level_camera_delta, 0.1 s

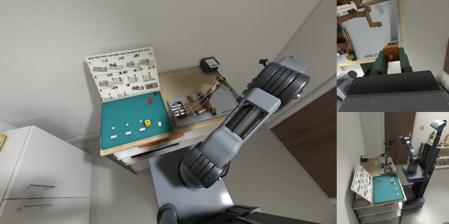R 502 505 531, -11 93 35, 96 0 29, 29. Base. Camera 682, 0 82 57, 100 0 0

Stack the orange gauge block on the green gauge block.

R500521500500500500471 B500500500
